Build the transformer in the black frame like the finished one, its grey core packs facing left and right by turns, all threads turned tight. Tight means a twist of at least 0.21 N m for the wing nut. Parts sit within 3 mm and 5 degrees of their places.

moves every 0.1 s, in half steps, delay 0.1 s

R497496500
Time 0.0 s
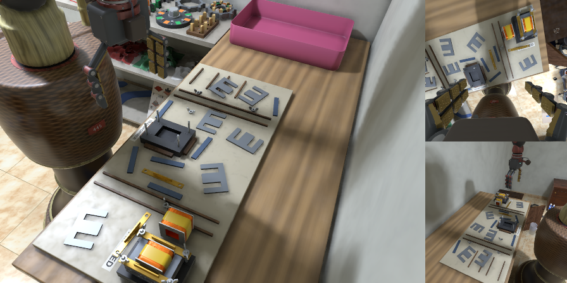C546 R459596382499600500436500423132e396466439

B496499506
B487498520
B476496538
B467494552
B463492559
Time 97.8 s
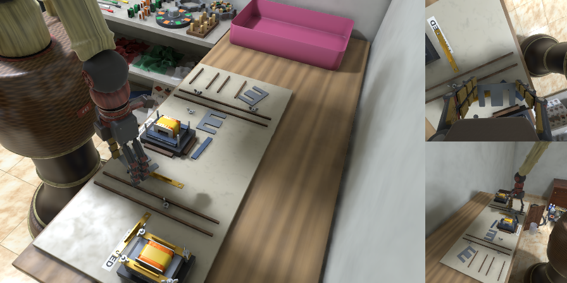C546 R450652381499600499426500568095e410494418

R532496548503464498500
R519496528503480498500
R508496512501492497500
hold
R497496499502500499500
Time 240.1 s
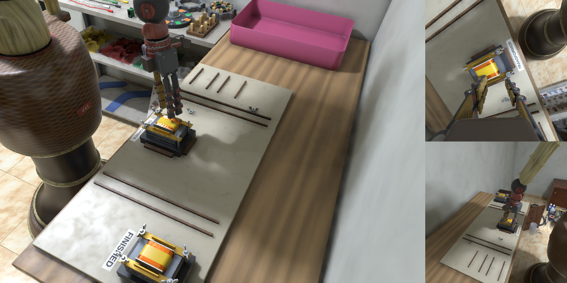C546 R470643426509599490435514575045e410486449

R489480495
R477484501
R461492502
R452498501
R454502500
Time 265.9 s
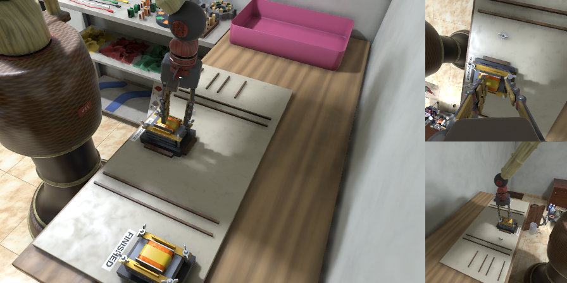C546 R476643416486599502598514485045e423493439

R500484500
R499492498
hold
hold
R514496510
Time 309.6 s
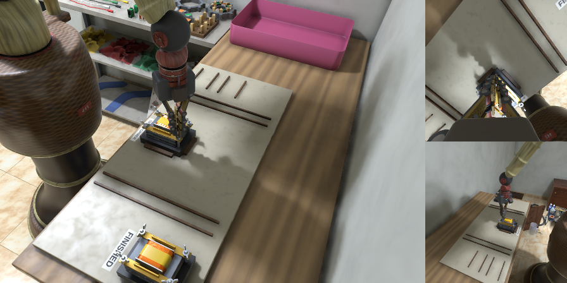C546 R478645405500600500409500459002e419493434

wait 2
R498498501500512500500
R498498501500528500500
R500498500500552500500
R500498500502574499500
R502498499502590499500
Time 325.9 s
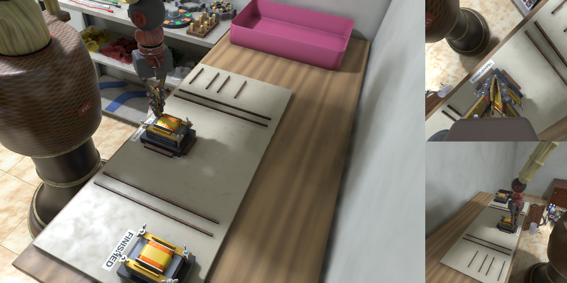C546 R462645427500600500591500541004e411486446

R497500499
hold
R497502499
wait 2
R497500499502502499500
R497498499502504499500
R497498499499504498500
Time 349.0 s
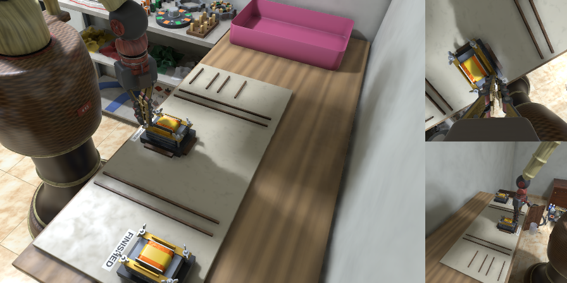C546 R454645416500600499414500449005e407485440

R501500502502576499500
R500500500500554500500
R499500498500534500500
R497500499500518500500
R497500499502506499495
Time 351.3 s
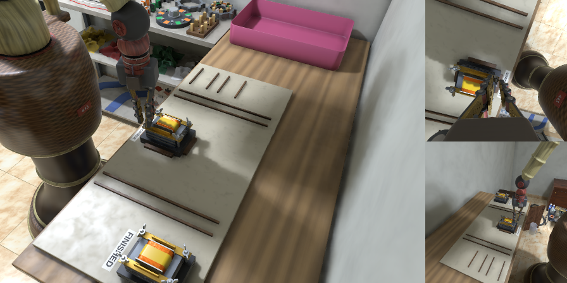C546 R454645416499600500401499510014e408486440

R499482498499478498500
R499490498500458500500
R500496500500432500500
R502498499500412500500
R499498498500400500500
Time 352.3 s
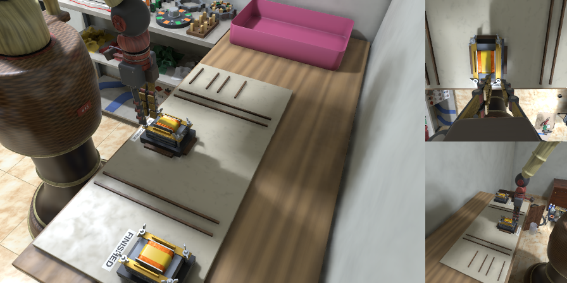C546 R455643416500600500470500404024e406484441

R499496498498406501500
R499496498498418501500
R499498498500440500500
R499500498500460500500
R499506498500480500500
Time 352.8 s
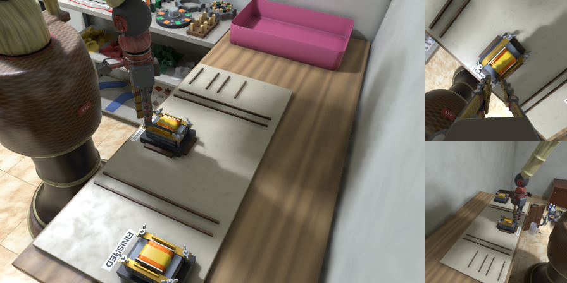C546 R456643415500600500542500409024e407484440

R497510499
R497508499
hold
hold
hold
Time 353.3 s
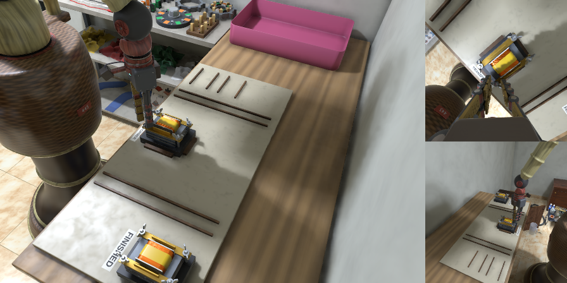C546 R456645415499600500547500412024e408486440

R499496498499520498500
R499496498501540497500
R498498497502550499500
R498498497500552500500
R498498497500552500500
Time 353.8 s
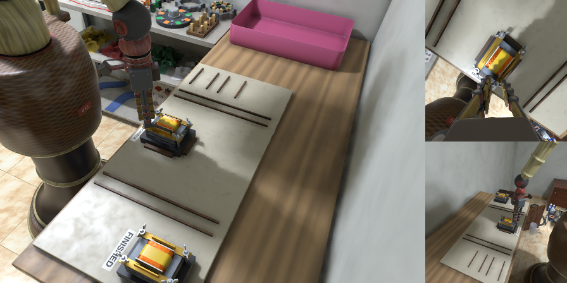C546 R456645415500600500520500402024e408486440

R498498497500548500500
R496498498500532500500
hold
hold
R496498498501518502500
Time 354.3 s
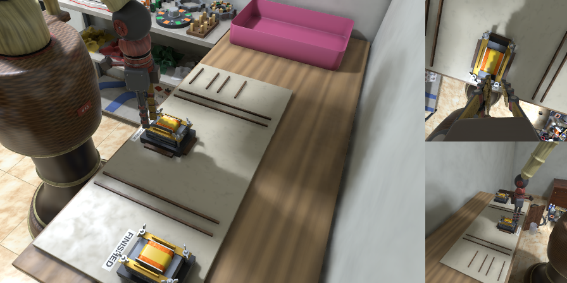C546 R456645415500600500495500400024e408486440

R496498498501528502500
R496498498500522500500
hold
R496500498
hold
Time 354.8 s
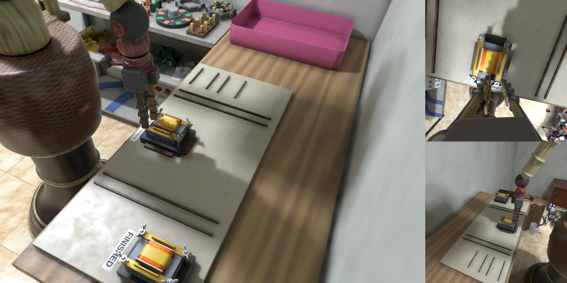C546 R456644414502600501485501401026e407485439

R496500498498508504500
R496500498498518504500
R496500498498526504500
R496500498498522504500
hold
hold
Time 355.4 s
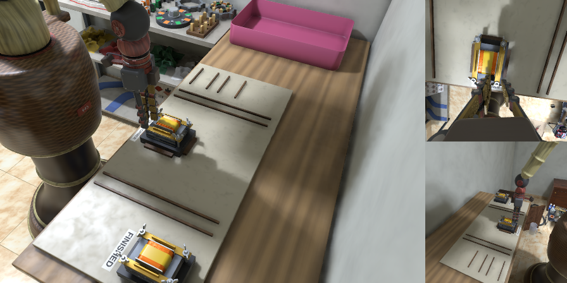C546 R456644414501600501475501403026e407485439

R496500498499518503500
R495500496499528503500
R496500498498524504500
hold
hold
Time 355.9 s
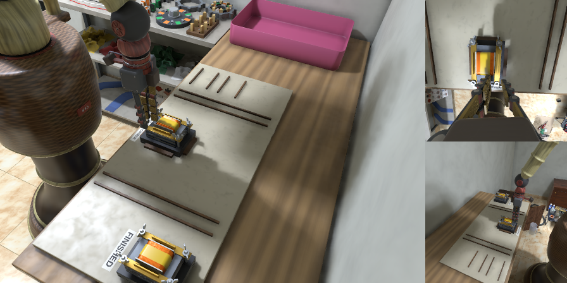C546 R456644414501600501465501406026e407486439

hold
R496500498498490501503
R496500501498474501500
R497500499497480502500
hold
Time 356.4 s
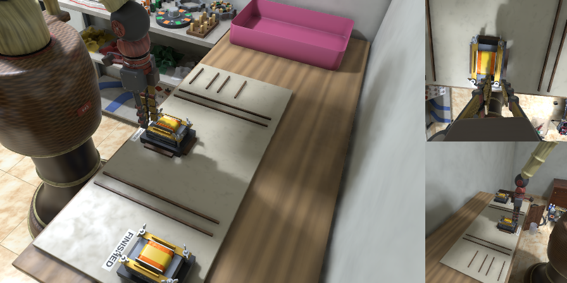C546 R456644414501600501474501403024e407485439

hold
R497502502501500502500
hold
hold
hold
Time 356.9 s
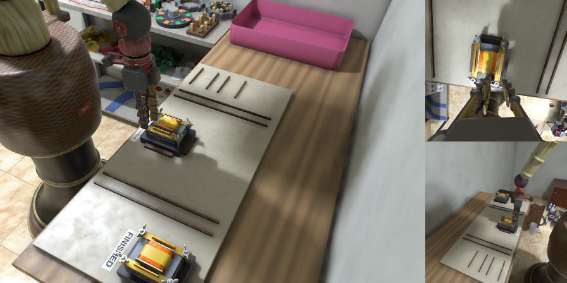C546 R456644414500600500477500403029e408486439

R497492499498498501500
R500484500498492501495
R508484502500476500500
R518492502500454500500
R532498505500428500500
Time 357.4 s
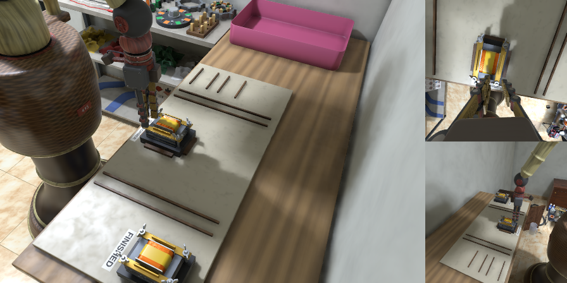C546 R457642414500600500485500401029e407485440

R542498508500408500500
R547496509500396500500
R546496507500392500500
R546496507500392500500
R546498507499392498500
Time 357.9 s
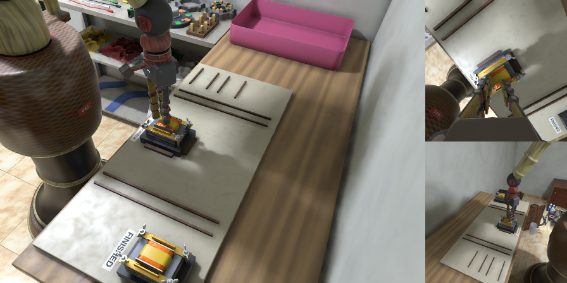C546 R468642416499600500564500423024e413487441

R547498509501392497500
R544496509502396499500
R539496508500410500500
R531498506499426498500
R519498504499446498500
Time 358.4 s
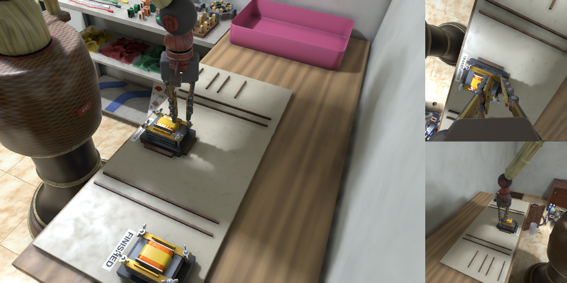C546 R481642419499600500600501507024e420491442

R512496499502468499500
R504496499502486499500
hold
hold
R497496499
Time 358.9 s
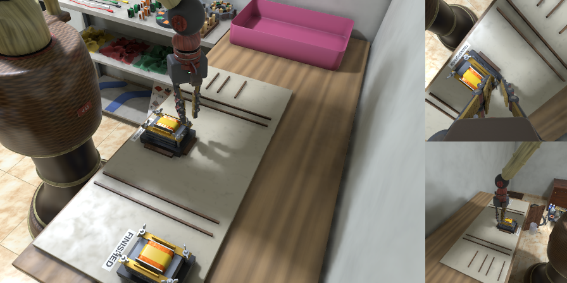C546 R485643419500600500594500535024e422492442

R497496499500500500500
hold
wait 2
R497502499500500500492
R497506499
R497508499
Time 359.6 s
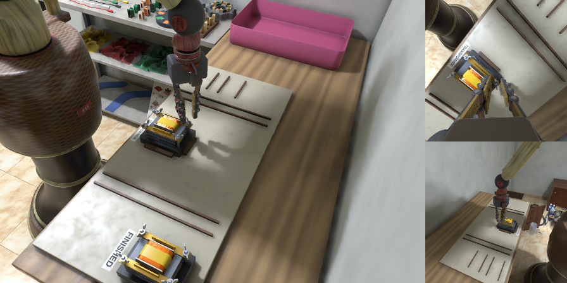C546 R484643419500600500594500535024e422492442

R497506499
hold
hold
R497496499499500498491
hold
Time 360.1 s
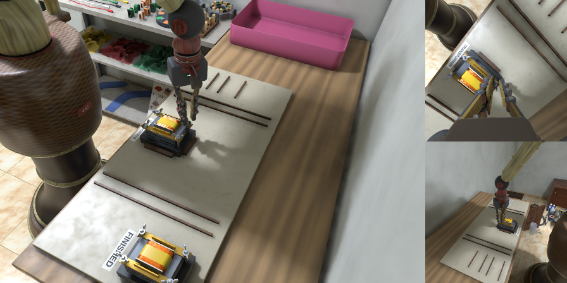C546 R484645419500600500594500535015e423493441

hold
hold
hold
R498500501
R498502501
hold
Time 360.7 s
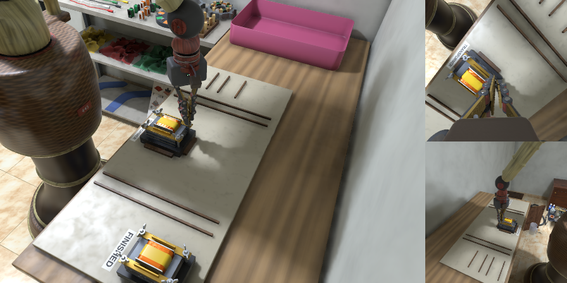C546 R484645419500600499594500535005e423493442

R499500498
hold
hold
R499500498502500499507
hold
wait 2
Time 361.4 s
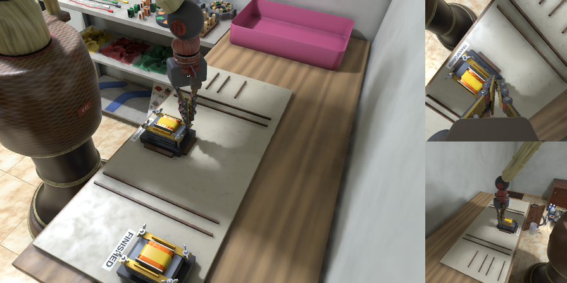C546 R484645419500600500594500535005e423493441

R497498499
hold
R496494501500500500504
R496492501
R497490499
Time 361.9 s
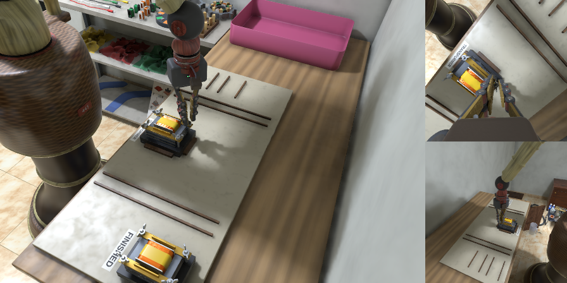C546 R484645419500600500594500535015e423493441

hold
hold
R497498499500500500490
hold
hold
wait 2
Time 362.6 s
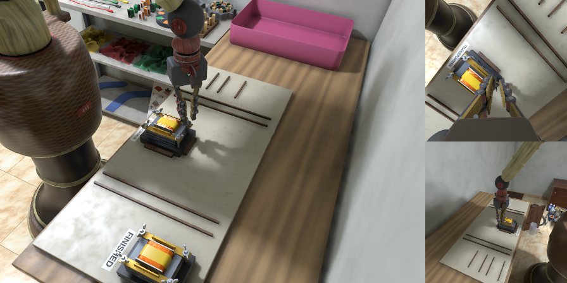C546 R484645419500600500594500535016e423493441

hold
hold
hold
hold
R499498498
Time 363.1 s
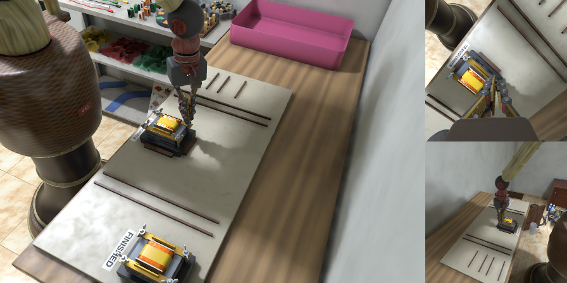C546 R484645419500600500594500535003e423493441

R499502498
hold
hold
R499500498500502500500
R497498499500504500500
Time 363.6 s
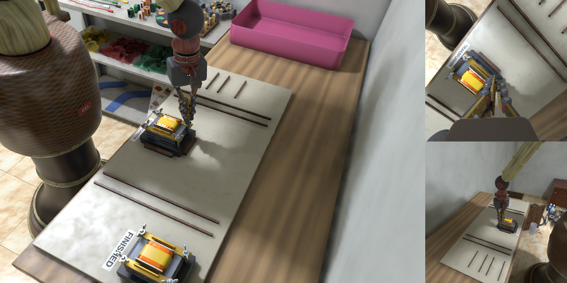C546 R484645419500600500594500535002e423493441

R497498499499506498500
R497498499499506498500
R500498500500510500500
R500498500502518499500
R500498500502526499500
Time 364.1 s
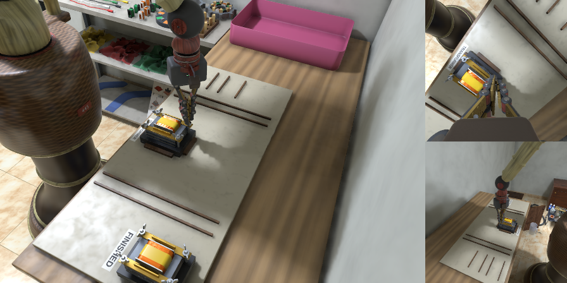C546 R484645419500600500596501529002e423493441

R500498500500534500500
R500498500500544500500
R502498499499552498500
R500498500499546498500
R499498498502540499500
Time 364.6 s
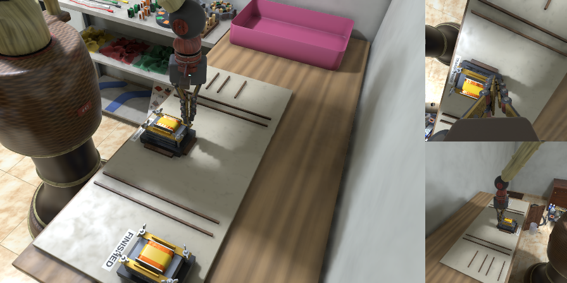C546 R485645420500600500600500495002e424493442

R501498497502554499500
R501498497500576500500
R502498496500592500500
R501498494502598499500
R501498494502602499500
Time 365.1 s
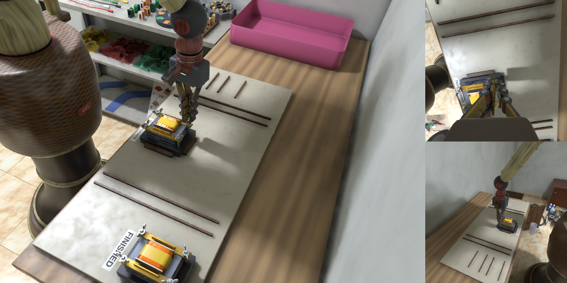C546 R486645419500600500579500439003e424494441

R500498493500602500500
R497498492500600500500
R497498492500598500500
R496498493500586500500
R494498494500570500500
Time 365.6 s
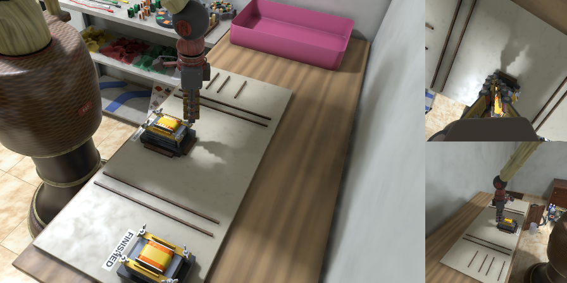C546 R487645418500600500499500400003e424494441

R494498494499548498500
R492498496500528500500
R493498497500514500500
hold
hold
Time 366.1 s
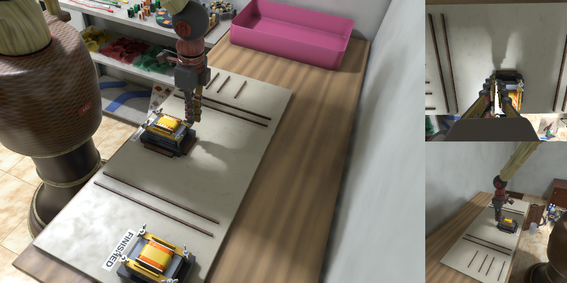C546 R487645417500600500460500408003e424494440

R493500497500498500506
hold
hold
hold
hold
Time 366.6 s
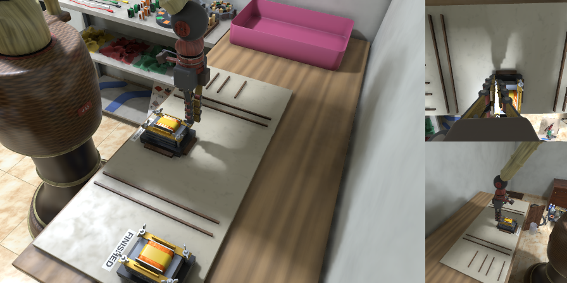C546 R487645417501600500460500408007e424494440

R496498501
R497498502500500500500
R491496504
R485496506
R483494504
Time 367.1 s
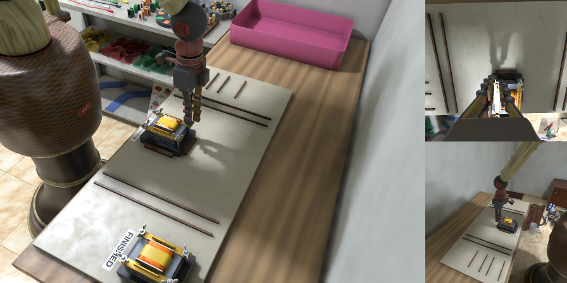C546 R486645418500600500460500408012e424494440

R486494505
hold
R494498502
R496498501
R497498499500500500488
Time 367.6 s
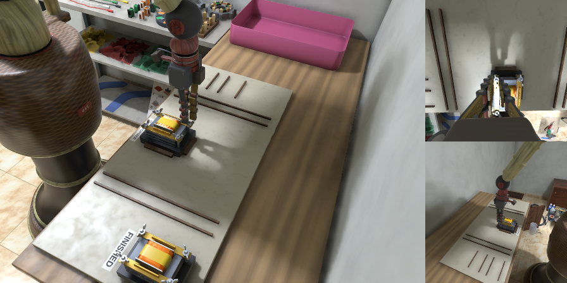C546 R484645418500600500460500408012e422493441

hold
hold
hold
hold
R498496501
hold
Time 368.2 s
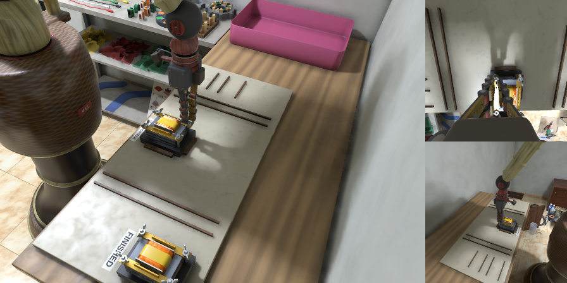C546 R483645418500600499460499408004e423493441

hold
hold
hold
R498496501503512501500
R498496501503526501500
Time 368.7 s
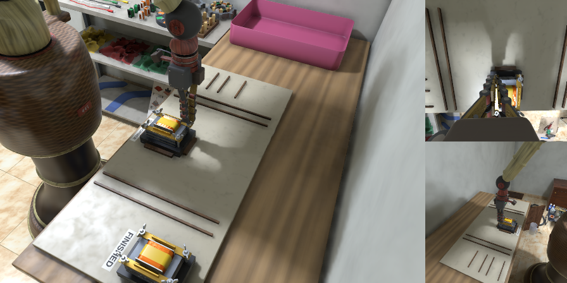C546 R483645418500600499459499409002e423493441

R499496503500550500500
R501496504500572500500
R502498503502586499500
R502498503502594499500
R501498502502598499500
